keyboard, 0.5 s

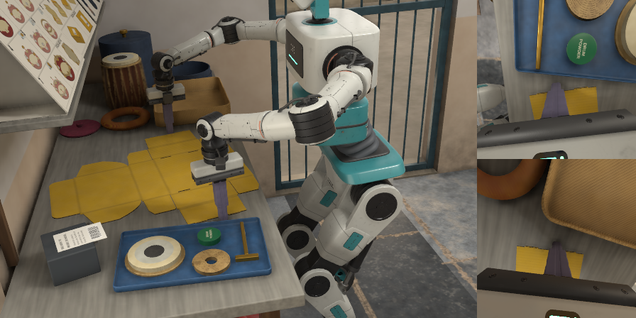R -301 791 1788, -2 100 2, 95 1 32, 0. L -92 791 1209, 3 100 -2, -94 2 -34, 0. Base. Camera 803, -3 46 89, 100 6 0

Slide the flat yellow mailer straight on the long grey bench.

R> d77 r3 w31 e9 L> a17 r3 w8 e9
